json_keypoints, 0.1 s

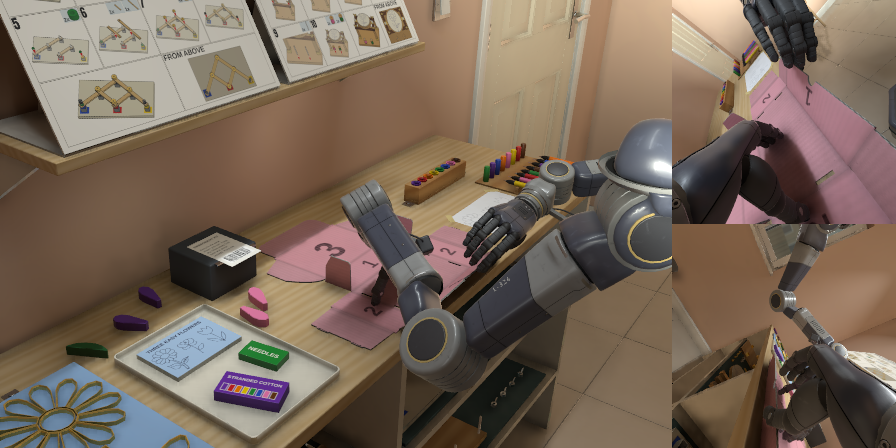R 391 -41 59, 39 56 -73, -26 83 50, 49, tips 20 16 124, 21 79 126, 4 80 125, -12 80 122, -28 82 109. L 513 65 15, 13 0 -99, 0 100 0, 96, tips 16 8 123, 21 -106 124, 1 -108 125, -12 -106 122, -28 -104 102. Base. Camera -115 1087 727, 54 -72 -44, -80 -60 2
{"right": {"points": [344.1, -108.6, 147.2, 399.6, -69.7, 42.4, 381.6, -12.8, 76.4], "thumb": [20.4, 15.7, 124.5], "index": [21.1, 79.0, 125.5], "middle": [4.0, 79.7, 125.3], "ring": [-12.4, 80.3, 121.7], "little": [-27.7, 82.1, 109.4]}, "left": {"points": [496.4, 65.2, 133.9, 512.7, 122.8, 14.8, 512.3, 6.8, 15.2], "thumb": [16.1, 7.9, 122.9], "index": [21.5, -105.8, 123.8], "middle": [0.8, -108.2, 125.1], "ring": [-12.4, -106.4, 121.6], "little": [-27.7, -104.0, 102.2]}, "base": [0.0, 0.0, 0.000]}

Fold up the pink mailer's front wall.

{"right": {"points": [398.1, -111.4, 165.3, 427.3, -72.0, 50.2, 421.0, -14.0, 90.2], "thumb": [9.8, 13.8, 123.5], "index": [21.0, 79.2, 125.5], "middle": [4.0, 79.9, 125.3], "ring": [-12.5, 80.2, 121.7], "little": [-27.7, 82.2, 109.3]}, "left": {"points": [497.7, 59.7, 116.7, 511.1, 123.3, 0.4, 509.9, 7.4, -5.3], "thumb": [16.7, 7.7, 123.4], "index": [20.5, -105.8, 123.8], "middle": [3.7, -110.4, 126.1], "ring": [-12.3, -106.6, 121.6], "little": [-27.6, -104.1, 102.2]}, "base": [0.0, 0.1, 0.000]}
